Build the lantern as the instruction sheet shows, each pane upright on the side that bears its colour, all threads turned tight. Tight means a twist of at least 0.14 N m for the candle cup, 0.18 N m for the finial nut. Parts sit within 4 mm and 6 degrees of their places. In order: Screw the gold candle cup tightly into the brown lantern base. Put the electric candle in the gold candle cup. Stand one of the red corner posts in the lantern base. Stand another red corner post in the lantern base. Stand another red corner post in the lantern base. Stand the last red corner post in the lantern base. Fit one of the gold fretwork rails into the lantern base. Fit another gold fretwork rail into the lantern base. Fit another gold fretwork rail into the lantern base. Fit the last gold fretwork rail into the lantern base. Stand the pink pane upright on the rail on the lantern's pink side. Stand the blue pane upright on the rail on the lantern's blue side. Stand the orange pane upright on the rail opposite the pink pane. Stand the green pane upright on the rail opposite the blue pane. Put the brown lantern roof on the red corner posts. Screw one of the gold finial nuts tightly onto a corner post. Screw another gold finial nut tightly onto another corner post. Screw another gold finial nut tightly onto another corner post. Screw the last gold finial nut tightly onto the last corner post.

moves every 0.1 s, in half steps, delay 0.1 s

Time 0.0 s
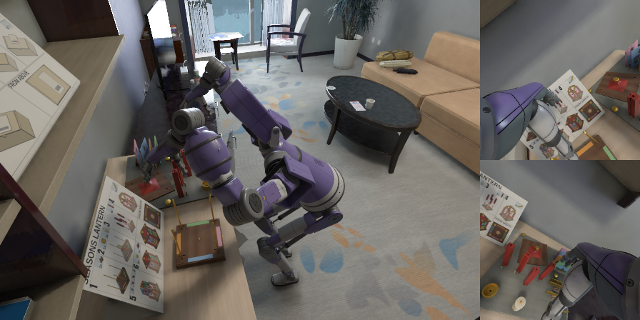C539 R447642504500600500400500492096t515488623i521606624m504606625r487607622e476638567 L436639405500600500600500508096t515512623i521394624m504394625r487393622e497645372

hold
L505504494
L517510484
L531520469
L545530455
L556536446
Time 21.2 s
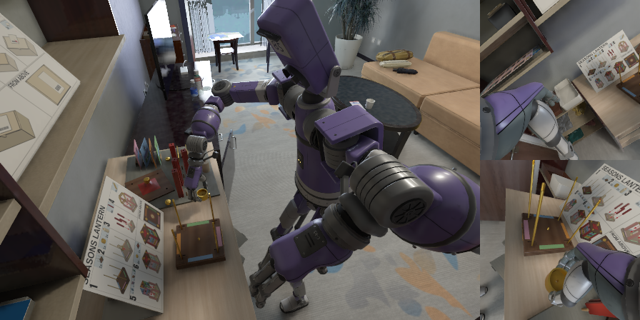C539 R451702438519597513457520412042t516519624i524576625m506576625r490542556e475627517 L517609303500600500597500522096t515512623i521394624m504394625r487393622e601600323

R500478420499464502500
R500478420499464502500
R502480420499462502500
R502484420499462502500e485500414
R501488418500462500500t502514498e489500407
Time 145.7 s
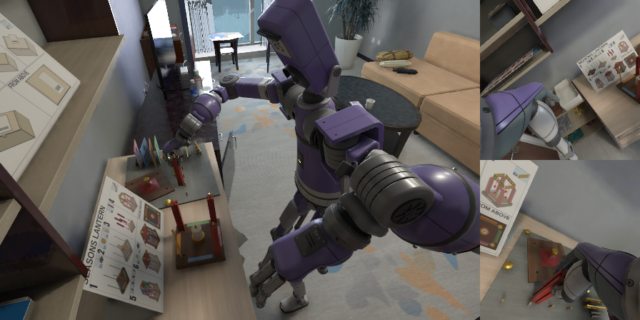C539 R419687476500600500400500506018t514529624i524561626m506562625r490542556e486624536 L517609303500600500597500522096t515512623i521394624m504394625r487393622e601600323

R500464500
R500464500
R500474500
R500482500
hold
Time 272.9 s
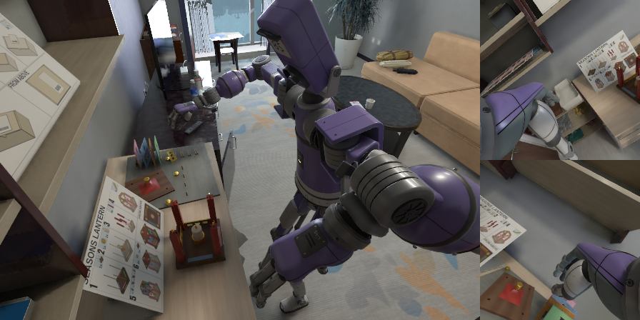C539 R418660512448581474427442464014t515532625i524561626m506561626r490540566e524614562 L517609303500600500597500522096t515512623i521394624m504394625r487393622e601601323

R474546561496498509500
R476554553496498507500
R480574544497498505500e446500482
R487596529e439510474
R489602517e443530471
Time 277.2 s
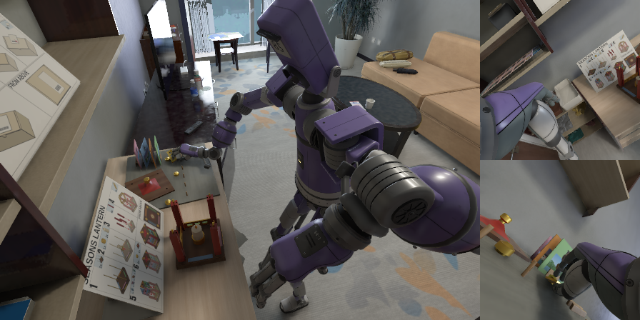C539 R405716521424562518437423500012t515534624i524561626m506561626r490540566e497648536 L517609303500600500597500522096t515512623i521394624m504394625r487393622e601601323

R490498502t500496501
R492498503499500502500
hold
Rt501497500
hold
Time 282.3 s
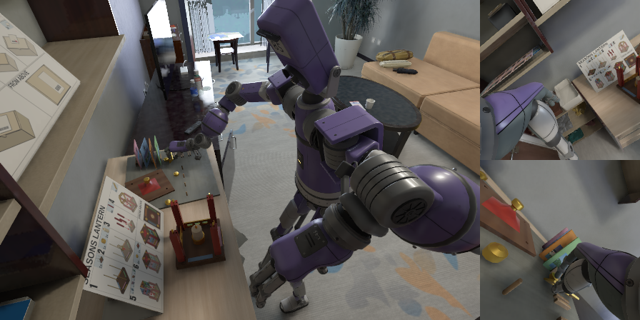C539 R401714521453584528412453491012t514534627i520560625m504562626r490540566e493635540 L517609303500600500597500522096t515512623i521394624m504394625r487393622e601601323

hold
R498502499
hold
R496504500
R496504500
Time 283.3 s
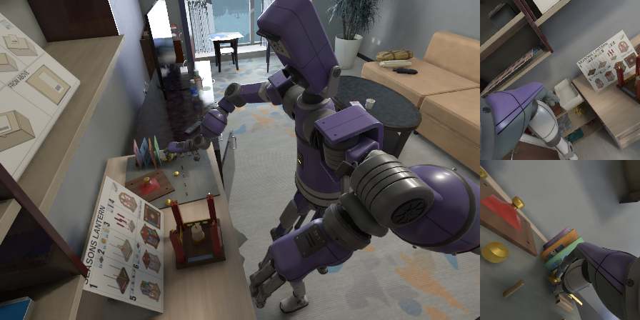C539 R399715520453584528412453491012t514534627i520560626m504562626r490540566e492636538 L517609303500600500597500522096t515512623i521394624m504394625r487393622e601601323

hold
hold
hold
hold
hold
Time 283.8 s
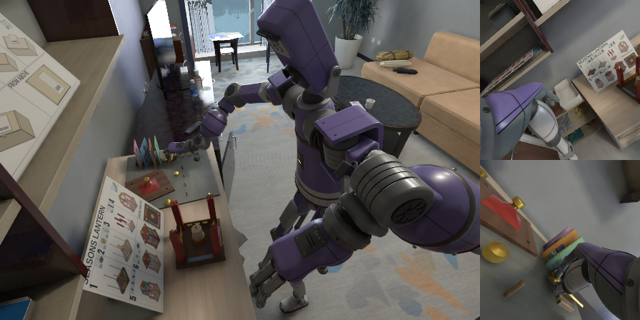C539 R399715520453584528412453491012t514534627i520560626m504562626r490540566e492636538 L517609303500600500597500522096t515512623i521394624m504394625r487393622e601601323

R498498499
R496496498
R495496497
R494496499
R494496499
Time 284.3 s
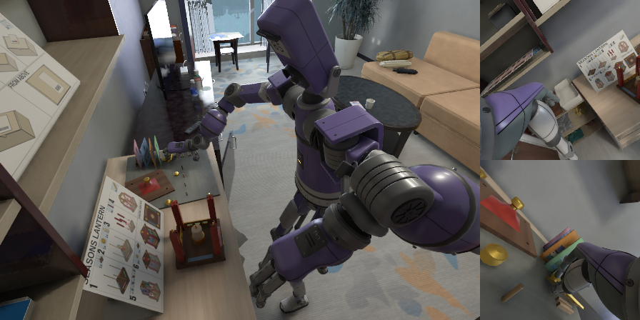C539 R398715520453584528412453491012t514534627i520560626m504562626r490540566e491636537 L517609303500600500597500522096t515512623i521394624m504394625r487393622e601601323

R493498501
R491500500
R492500498
R492498498
R494500499
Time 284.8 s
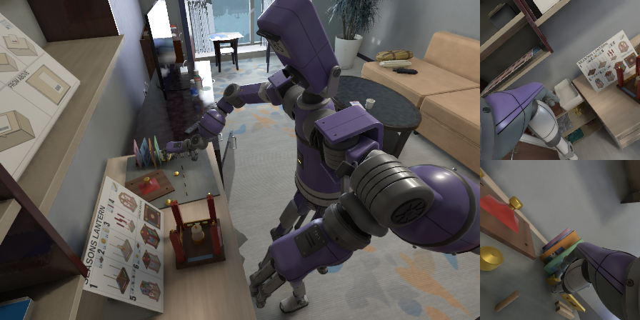C539 R396714520453584528412453491012t514534627i520560626m504562626r490540566e490636536 L517609303500600500597500522096t515512623i521394624m504394625r487393622e601601323

R496500500
R496500498
hold
hold
hold
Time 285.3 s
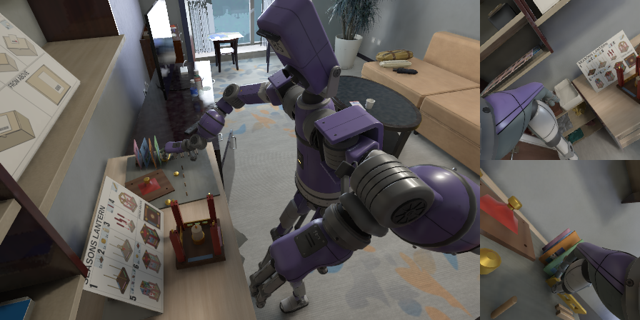C539 R395714520453584528412453491012t514534627i520560626m504562626r490540566e490637536 L517609303500600500597500522096t515512623i521394624m504394625r487393622e601601323

hold
hold
hold
hold
hold
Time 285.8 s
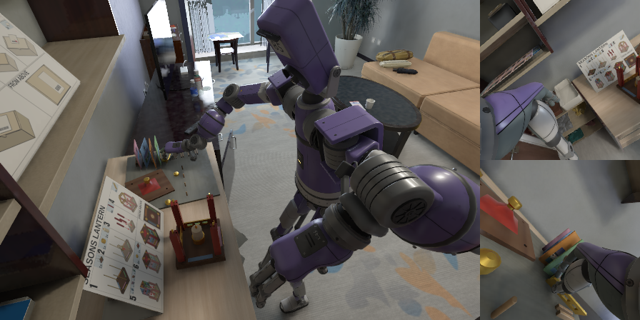C539 R395714520453584528412453491012t514534627i520560626m504562626r490540566e490637536 L517609303500600500597500522096t515512623i521394624m504394625r487393622e601601323

Rt500500499i501497500m500497500
Ri501495499
Rt500501499m500497500
Rt500504499i500494498m500497500
Rt501505498i499495498m500497500
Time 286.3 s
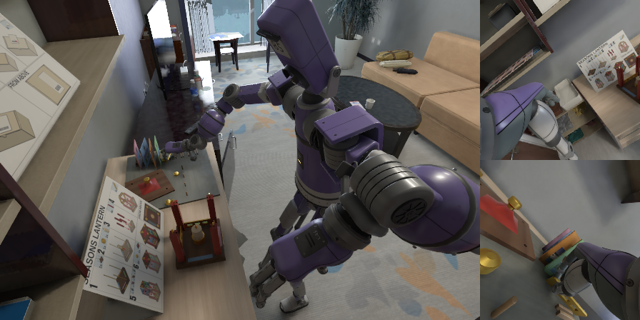C539 R395714520453584528412453491007t515535626i521555624m504558626r490540566e490637536 L517609303500600500597500522096t515512623i521394624m504394625r487393622e601601323

Rt501504499i499495499m500496500
Rt501505499i499496499
Rt501507498i500496499
Rt500508498i500494498
hold
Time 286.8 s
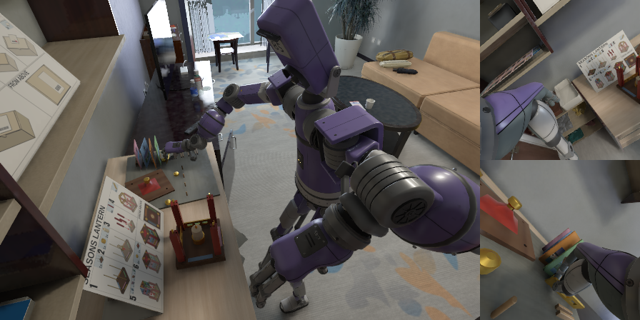C539 R395714520453584528412453491001t515538625i521553624m504555626r490540566e490637536 L517609303500600500597500522096t515512623i521394624m504394625r487393622e601601323

Rt500508497m500499499
hold
hold
R502496501499498502500
R504490500496496507500
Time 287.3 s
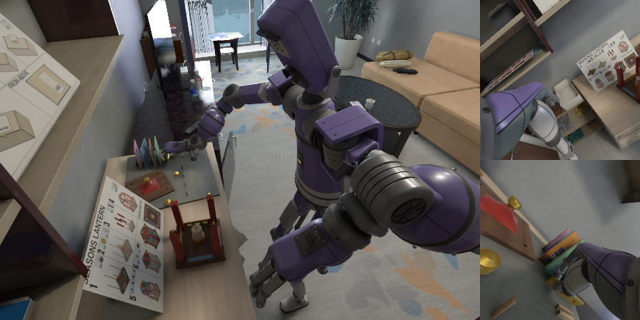C539 R396714520452583527412453491001t514538624i521552624m504555625r490540566e490637536 L517609303500600500597500522096t515512623i521394624m504394625r487393622e601601323

R508482502494492513500
R510478503491490513500
R514476498488486510500
R519474494486480502500
R522478487482476491500
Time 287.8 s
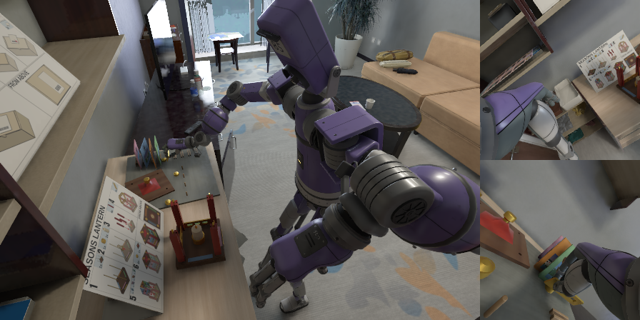C539 R398708519443581514418445486001t514538624i521552624m504555625r490540566e496634543 L517609303500600500597500522096t515512623i521394624m504394625r487393622e601601323

R522478482481476484500
R522480479481476479500
R522478479479474478500
R523480480479474478500
R523480480482476478500
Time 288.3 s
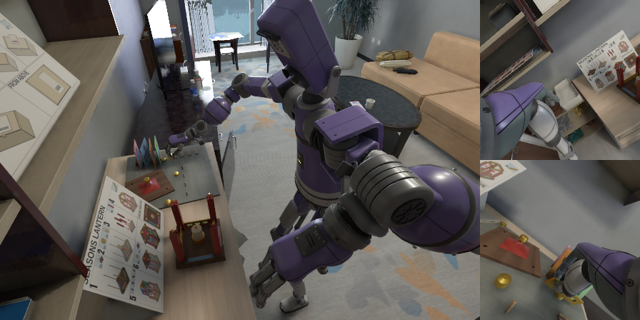C539 R405703512458590488413456476001t514538624i521552624m504555625r490540566e502628549 L517609303500600500597500522096t515512623i521394624m504394625r487393622e601601323

R523480480483478476500
R522480478481478475500
R524480479481480475500
R525480477481480475500
R523480476479480474500
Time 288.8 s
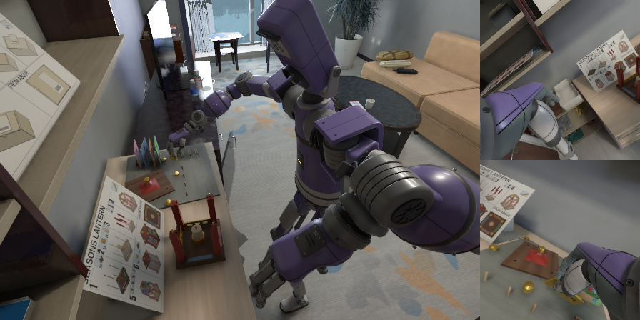C539 R412698506483593467411471465001t514538624i521552624m504555625r490540566e504628551 L517609303500600500597500522096t515512623i521394624m504394625r487393622e601601323

R523484476479480474500
R524484474479482474500
R526486475478484473500
R529488474475488474500
R529492474475490474500
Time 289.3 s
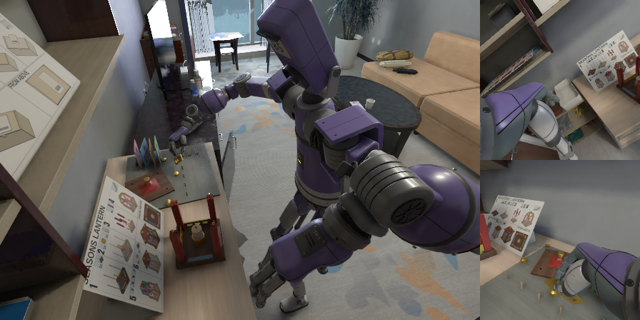C539 R420694499511585448412484456001t514538624i521552624m504555625r490540566e502630549 L517609303500600500597500522096t515512623i521394624m504394625r487393622e601601323

R530492472475490474500e493522487
R531494473474490476500e496528487
R531496473474492476500e499528488
R532496471472492475500e497530487
R532496471473494473500e500532487
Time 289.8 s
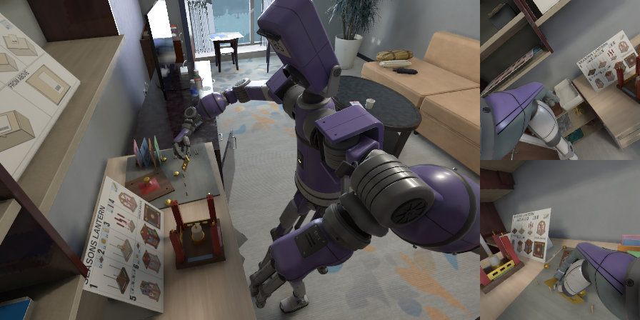C539 R429692491533566432413493451001t514538624i521552624m504555625r490540566e501637546 L517609303500600500597500522096t515512623i521394624m504394625r487393622e601601323

R531494473473494473500e502530487
R531496473474494476500e503530486
R530502472476496477500e504534487
R524504479480498481500e504532487
R522518482484498483500e505536482
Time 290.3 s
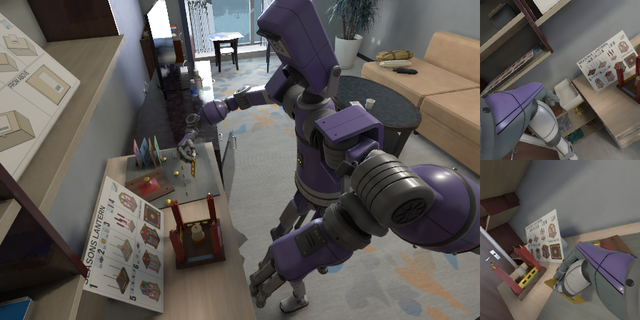C539 R438690484548541422414501448001t514538624i521552624m504555625r490540566e502645543 L517609303500600500597500522096t515512623i521394624m504394625r487393622e601601323

R513520488489498490500e501530480
R505522494496498496500e499522484
R501516498
R500506500
R500498500500500500500
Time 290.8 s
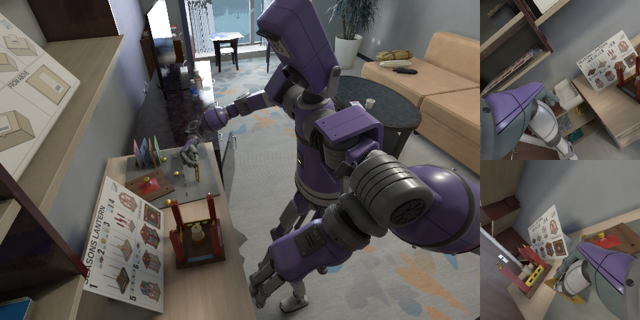C539 R439694482550534421415503447001t514538624i521552624m504555625r490540566e502650539 L517609303500600500597500522096t515512623i521394624m504394625r487393622e601601323

hold
hold
R499502502502502496500
R499504502503504495500
R499504502502506492500e506506501
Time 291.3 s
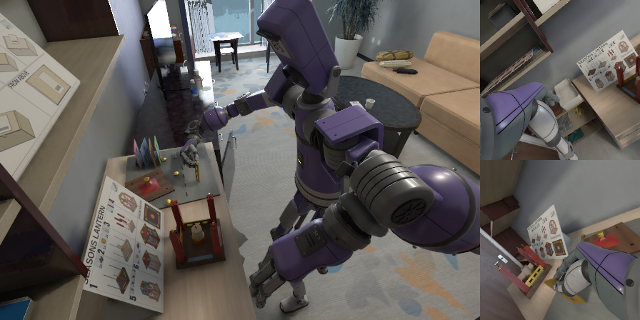C539 R439694482550534420415505448001t514538624i521552624m504555625r490540566e502649540 L517609303500600500597500522096t515512623i521394624m504394625r487393622e601601323

R500506500503506490500
R500506500503506490500
R500506500502504492500e505508498
R500506500
R500510500501500498500
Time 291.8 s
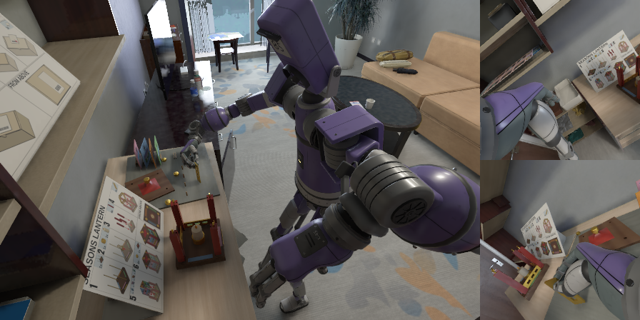C539 R439696482549532419413512452001t514538624i521552624m504555625r490540566e504651539 L517609303500600500597500522096t515512623i521394624m504394625r487393622e601600323

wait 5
Rt500501500i500499499m500499500
Rt499500500i500499500m500499500
Rt500499500i500501500m500501500
Rt500499500i500502500m500502500
Rt500498500i500503500m500503500
Rt500497500i500503500m500504500
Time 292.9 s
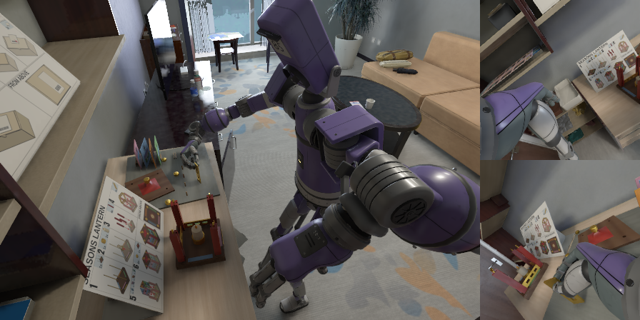C539 R439697482549532419413512452005t514536625i521554624m504557626r490540566e503652539 L517609303500600500597500522096t515512623i521394624m504394625r487393622e601601323

Rt500496500i500504501m500504500
Rt501497500i501505501m501503500
Ri502504501m502502500
hold
Ri501502500
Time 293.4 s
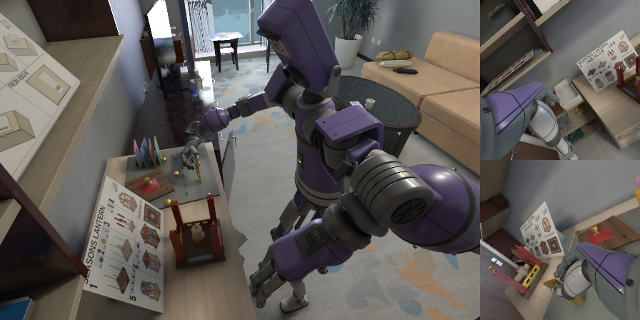C539 R439697482549532419413512452014t515532625i523560625m506561626r490540566e503652539 L517609303500600500597500522096t515512623i521394624m504394625r487393622e601601323

hold
hold
hold
hold
hold
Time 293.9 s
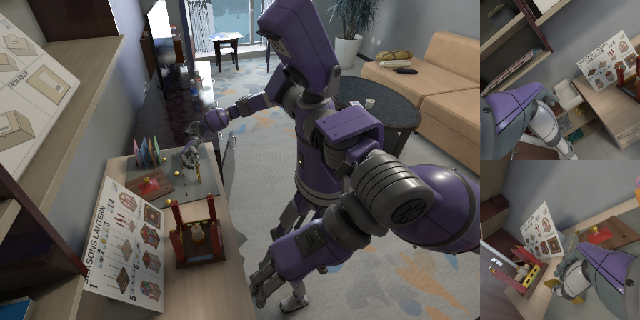C539 R439697482549532419413512452015t515532625i523561625m506562626r490540566e503652539 L517609303500600500597500522096t515512623i521394624m504394625r487393622e601600323

hold
hold
hold
hold
hold
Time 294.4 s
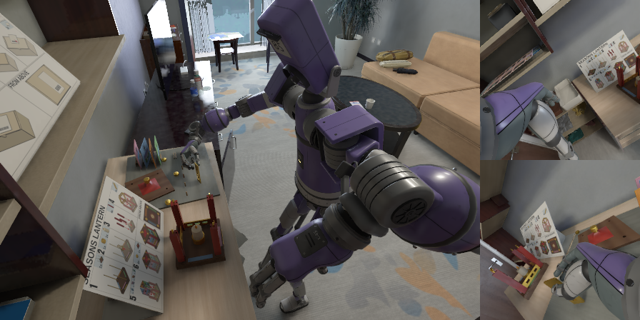C539 R439697482549532419413512452015t515532625i523561625m506562626r490540566e503652539 L517609303500600500597500522096t515512623i521394624m504394625r487393622e601600323

hold
hold
hold
R502498496502496505500
R503498495503492513500
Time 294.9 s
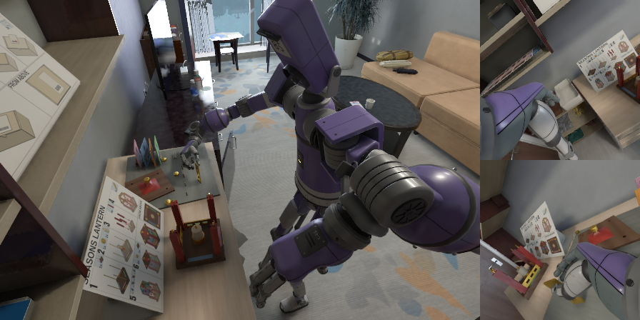C539 R439697482550533420413511451015t515532625i523561625m506562626r490540566e503651539 L517609303500600500597500522096t515512623i521394624m504394625r487393622e601601323

R503496495505490516500
R502498496507488517500
R502496496509490518500
R503496495513492518500
R504494496519494521500
